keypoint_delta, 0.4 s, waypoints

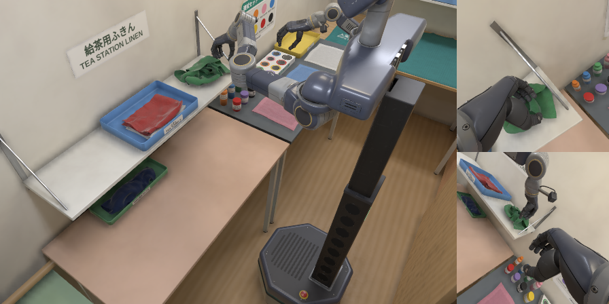R 260 807 1447, -34 94 4, -93 -34 11, 35, tips 15 22 124, 21 72 126, 4 72 125, -13 72 122, -28 74 109. L -12 849 1423, 0 100 0, 77 0 -64, 35, tips 15 -22 124, 21 -71 125, 4 -71 125, -12 -72 121, -27 -74 109. Base. Camera 1279, 0 72 69, 100 0 0

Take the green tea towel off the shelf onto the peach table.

R500500500t500500500i500500500m500500500r500500500l500500500 L500531513506499499498500504t500500500i500500500m500500500r500500500l500500499 B500500500
